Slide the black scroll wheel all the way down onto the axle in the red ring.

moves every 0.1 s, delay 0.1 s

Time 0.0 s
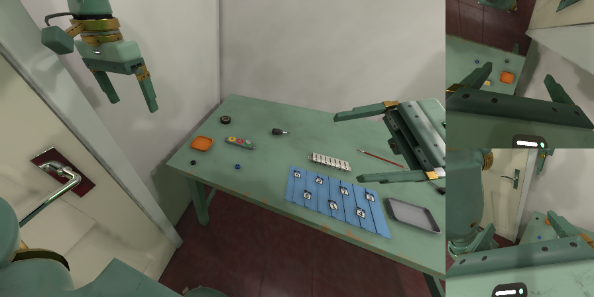C544 R557543300404527508497463593110e613578242 L445543333500600500406500535110e480472271

hold
L506504505500508498500
L516512513501520496500
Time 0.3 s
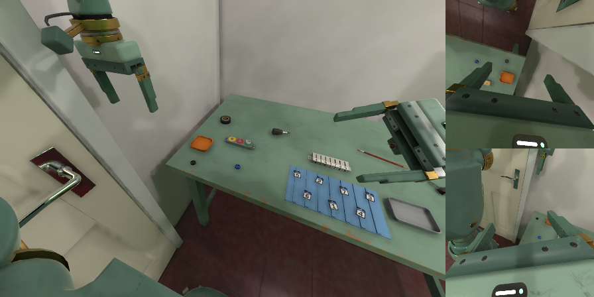C544 R557543300404527508497463593110e613578243 L445543333500600500407500536110e480472271

L526520521503534493500e495503514
L532525524506544490500e497506519
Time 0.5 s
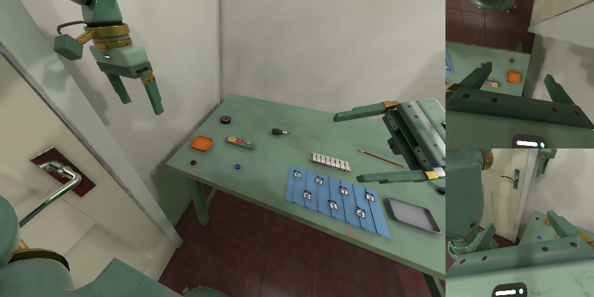C544 R557543300404527508497463593110e613578243 L449547337504600500415503553110e478472273

R500499499 L532527523509549489500e496506519
L528525519511547489500e496506517
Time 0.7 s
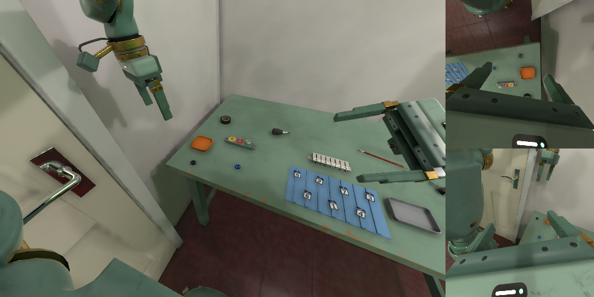C544 R557544300404527508497463593110e613578242 L456553343512599502439506579110e477474277

R499499499 L523523515514543490500e497506515
L519522513516540491500e498506513
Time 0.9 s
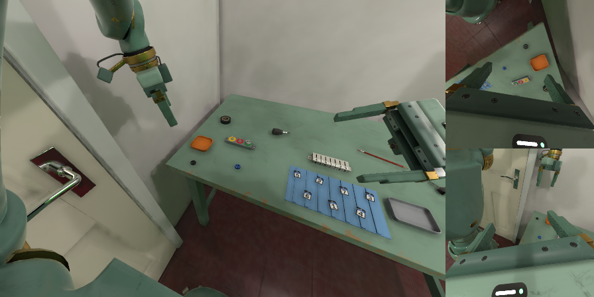C544 R557543300404527508497463593110e613578242 L462558346521598504469502595110e476475281

L514520510517538493500e499506512
L510518509519535495500e498506511
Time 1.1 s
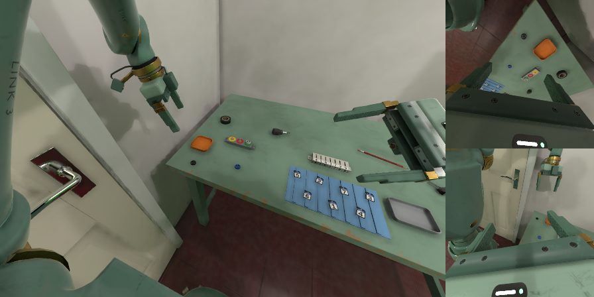C544 R557543300404527508497463593110e613578242 L466563349528595508497492600110e476476285

L508518508520533496500e497505510
L505517507521531498500e499507510
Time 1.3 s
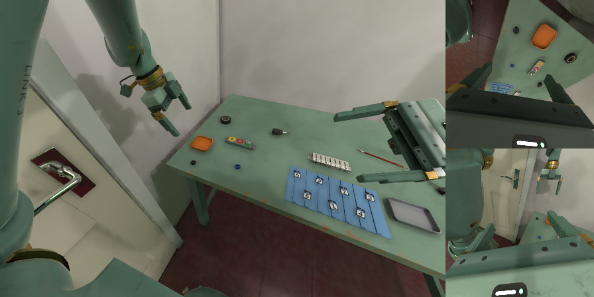C544 R557543300404527508497463593110e613578242 L468567351535593513522478595110e476478287

L503517507521529500500e499506510
L501516507522528501487e497506510
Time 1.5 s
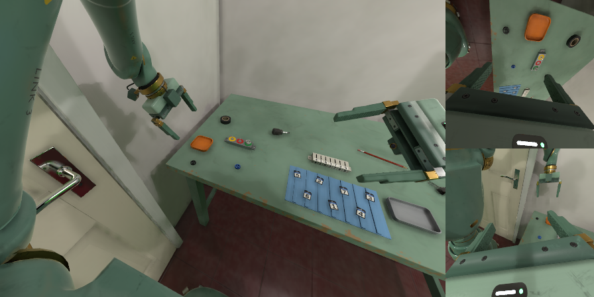C544 R557543300404527508497463593110e613578242 L469570353539590519542464583110e475479289

L499516506523527503500e499507510
L497516505523525505482e498507510
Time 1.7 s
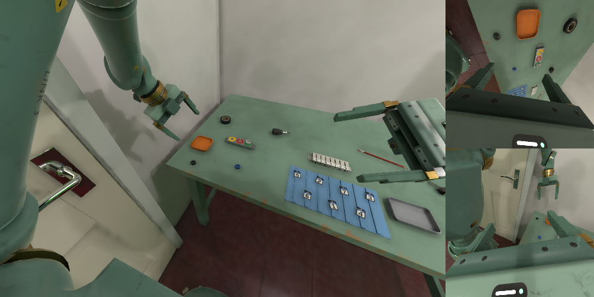C544 R557543300404527508497463593110e613578243 L470574354543587524558453566097e474480291

L496515504523524506500e495505510
L496515504524523508487e497507510
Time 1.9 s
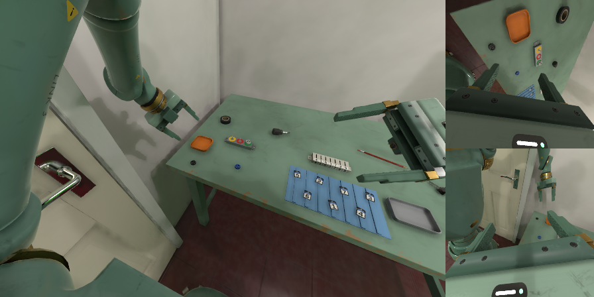C544 R557543300404527508497463593110e613578242 L469578355545584531570446546083e474482293

L496516504524522510500e502510510
L495517503524522511487e505512511
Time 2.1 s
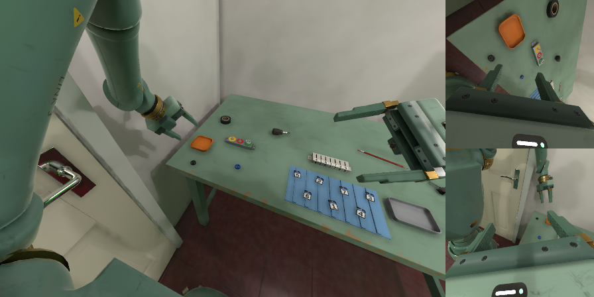C544 R557543300404527508497463593110e613578242 L468581356545581537580444523070e473483296

L495517503524521512500e506515512
L495517503524520514487
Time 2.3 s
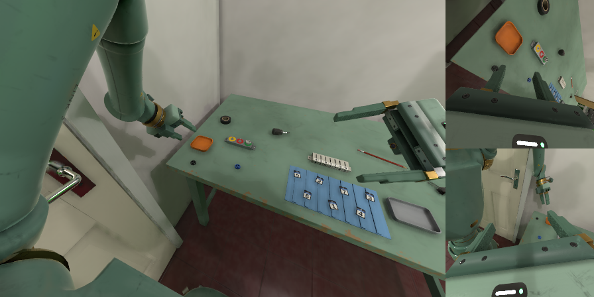C544 R557543300404527508497463593110e613578243 L467585357545578544586449501057e474486298

L496518502524519515500
L497518501524518516500
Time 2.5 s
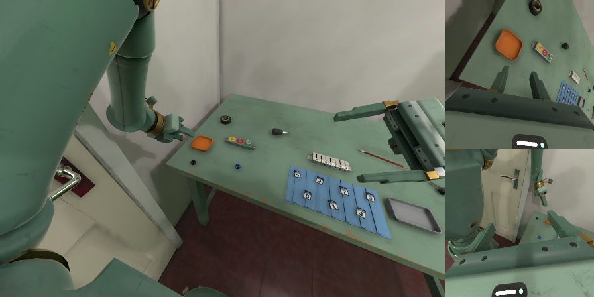C544 R557543300404527508497463593110e613578242 L466589357544574550589460480044e476489301

L498517501523517516500
L499516500520514514500
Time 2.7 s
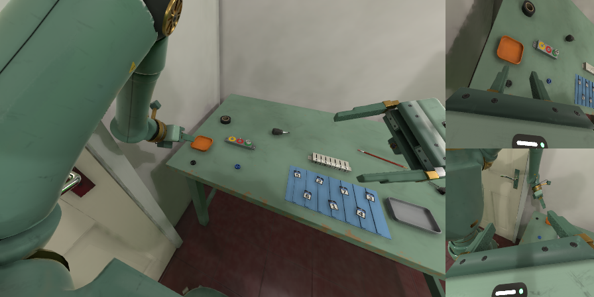C544 R557543300404527508497463593110e613578243 L466593358543570557589476463044e478494303

L500513500516511511500
L501510499512508509500
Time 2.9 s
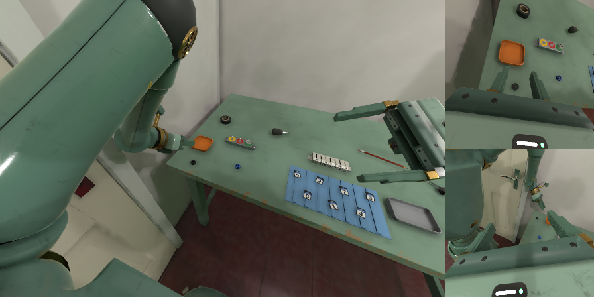C544 R557543300404527508497463593110e613578243 L466596358542566562587490452044e481500306

L501505499507504505500
L500502499503502502500
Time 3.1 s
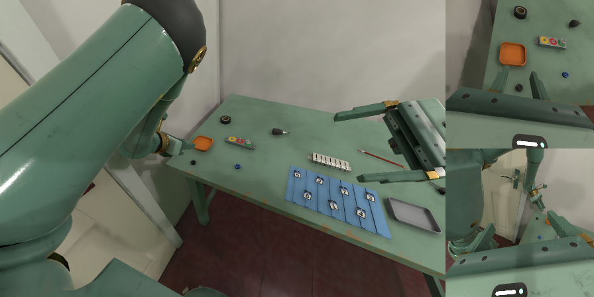C544 R557543300404527508497463593110e613578242 L466598358542564565585499447044e484505307

hold
hold
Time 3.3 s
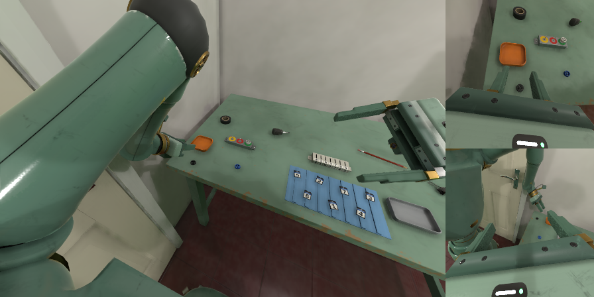C544 R557543300404527508497463593110e613578243 L466598358542563565584500446044e484506307

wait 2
L500499499
hold
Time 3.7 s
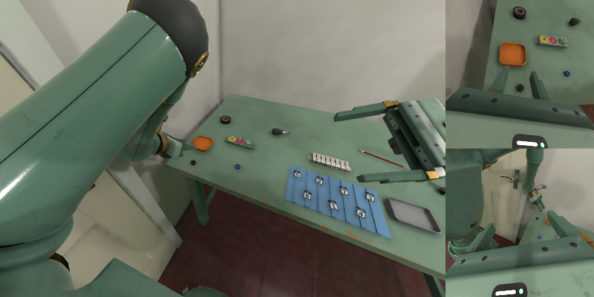C544 R557543300404527508497463593110e613578242 L466598358542563565584500446044e484506307

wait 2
L504513496497503502500
L507527491494507504500
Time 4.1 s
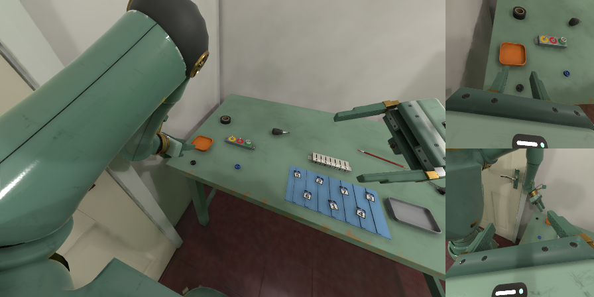C544 R557543300404527508497463593110e613578243 L466598358542563565584500446044e484506307

L507537490493509506500
L505539492493509506500e500525510
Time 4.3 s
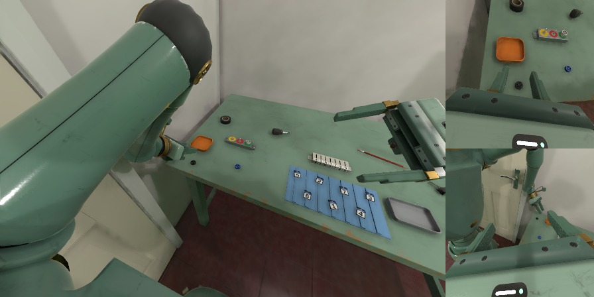C544 R557543300404527508497463593110e613578243 L467604356543567561582500442044e485510308

L503531495495506503500e498521509
L501521497e502518505
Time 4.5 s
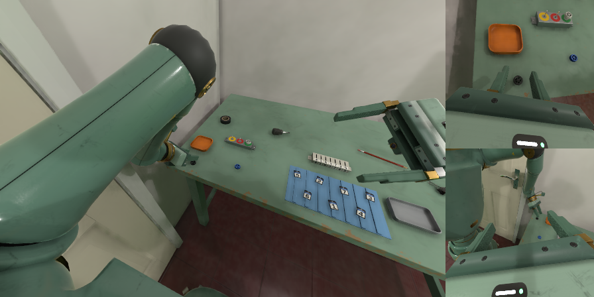C544 R557543300404527508497463593110e613578242 L469612355544572554577501437044e486515310

L501512498e503514502
L500507499e502507501
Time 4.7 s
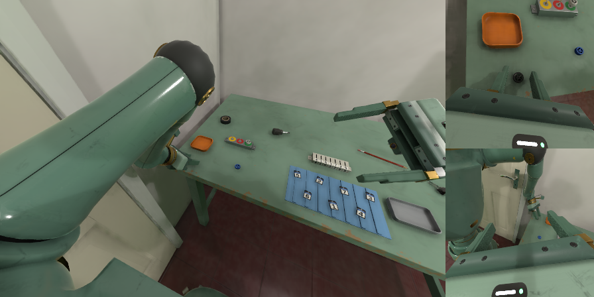C544 R557543300404527508497463593110e613578242 L469617354545573552576500435044e486519311

Le499502501
hold
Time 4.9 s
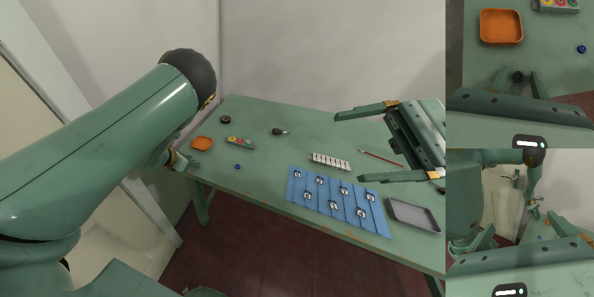C544 R557543300404527508497463593110e613578242 L469619354544573552576500435044e486521311

hold
hold
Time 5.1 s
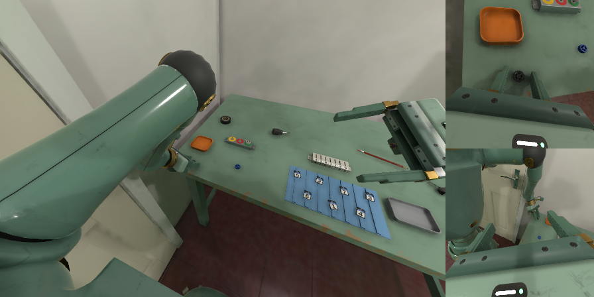C544 R557543300404527508497463593110e613578242 L469619354544573552576500435044e486521312

L500500500500500500460
L500499500500500500460
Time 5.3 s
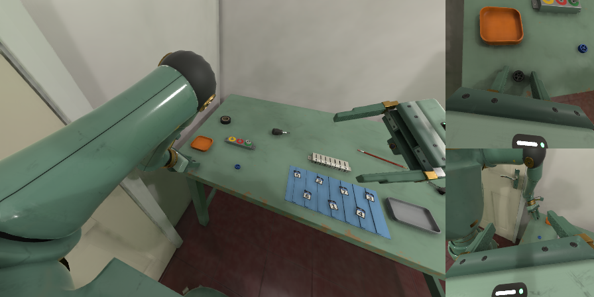C544 R557544300404527508497463593110e613578242 L469619354544573552576500435044e486521312

L500499499500500500464
hold
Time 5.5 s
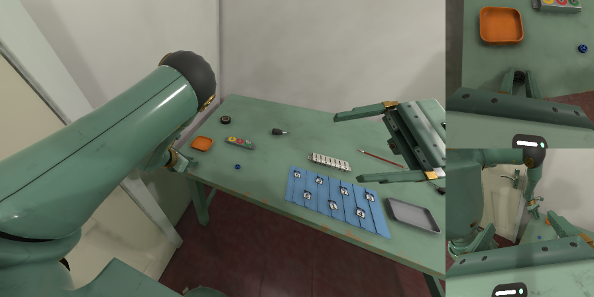C544 R557544300404527508497463593110e613578242 L469619354544573552576500435023e486521312

hold
hold
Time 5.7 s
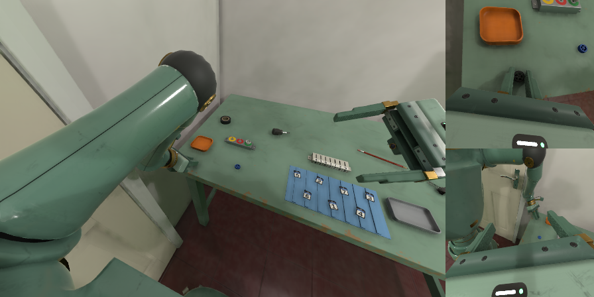C544 R557544300404527508497463593110e613578242 L469619354544573552576500435023e486521312

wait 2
L504490502500504501500
L510480505500508501500
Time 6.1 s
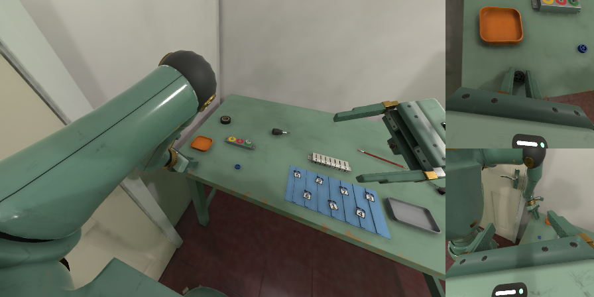C544 R557544300404527508497463593110e613578242 L469619354545573551576500435023e486521312

L522476511499511500500
L533478516499514500500e504483491
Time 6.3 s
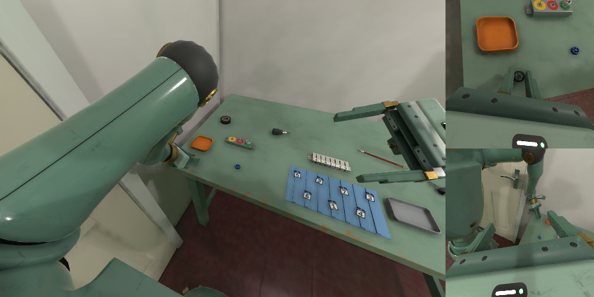C544 R557544300404527508497463593110e613578242 L472614356547574548571500430023e487518310

L539482520499516500500e505489492
L541487521500516500500e504495495
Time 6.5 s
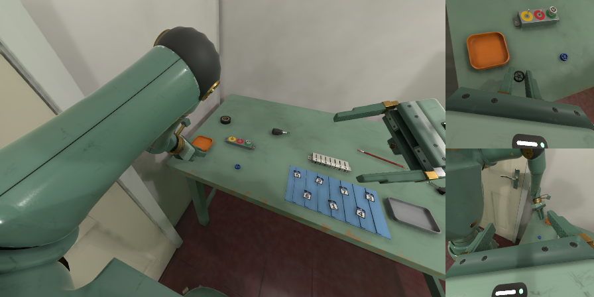C544 R557543300404527508497463593110e613578242 L480610360552574542563500422023e488514308

L542490521500516500500
L542493521500515499500
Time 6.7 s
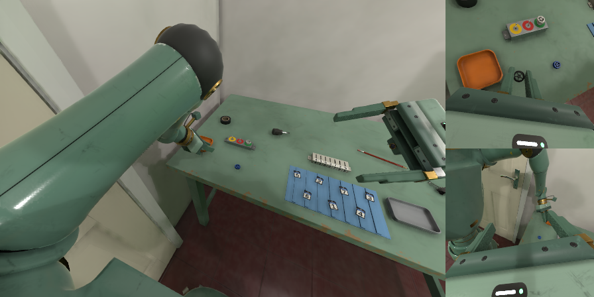C544 R557544300404527508497463593110e613578242 L489607365557574535553500415023e489513307

L542495522501513498500
L541497522501510498500
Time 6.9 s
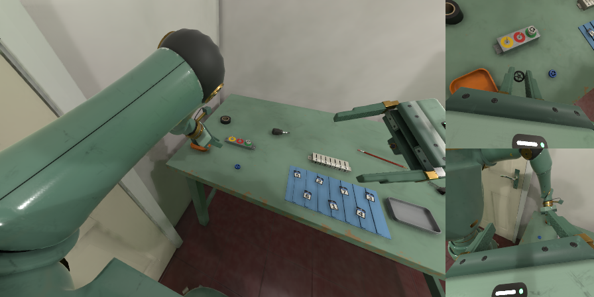C544 R557543300404527508497463593110e613578242 L498606370561574529543500410023e489515307

L541499522501506499500
L540501522
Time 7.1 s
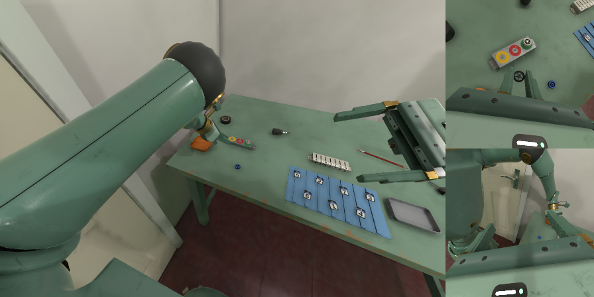C544 R557543300404527508497463593110e613578242 L506606375563573525537500407023e490518308

L535503520
L528505516500499499500
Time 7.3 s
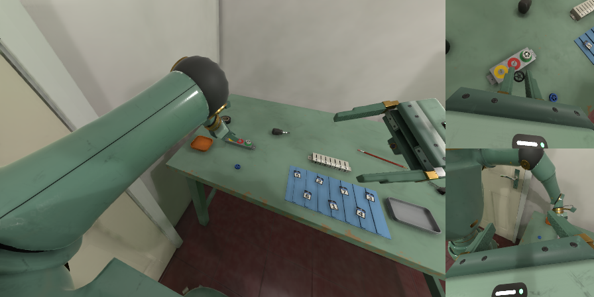C544 R557543300404527508497463593110e613578242 L515606380563573524536500407023e491522308

L519506510
L510506506
